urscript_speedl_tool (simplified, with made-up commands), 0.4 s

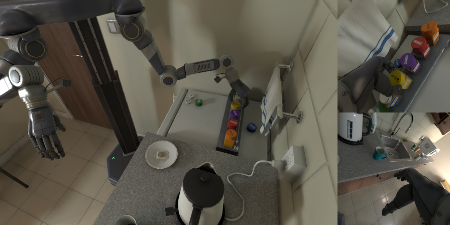R -414 489 371, 0 100 0, 32 0 -95, 96, tips 15 -12 123, 21 106 124, 4 106 125, -13 107 122, -28 104 102. L 321 671 705, 1 100 1, -68 0 73, 40, tips 16 -16 124, 24 -72 125, 6 -70 125, -10 -42 56, -22 -42 51. Base. Camera 791, -5 71 71, 100 7 0

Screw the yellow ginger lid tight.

right: speedl(in_tool([0.002, 0.000, 0.000, 0.00, 0.00, 0.00]), a=5)
right: rq_move(0)
right: set_thumb([0.000, 0.000, 0.000])
right: set_index([0.000, 0.000, 0.000])
right: set_middle([0.000, 0.000, 0.000])
right: set_ring([0.000, 0.000, 0.000])
right: set_little([0.000, 0.000, 0.000])
left: speedl(in_tool([-0.002, 0.000, 0.001, 0.01, 0.01, 1.00]), a=5)
left: rq_move(191)
left: set_thumb([-0.008, 0.002, 0.000])
left: set_index([0.000, 0.000, 0.000])
left: set_middle([0.001, -0.003, 0.001])
left: set_ring([0.001, -0.003, -0.001])
left: set_little([0.000, 0.000, 0.000])
set_base([0.000, 0.000, 0.000])
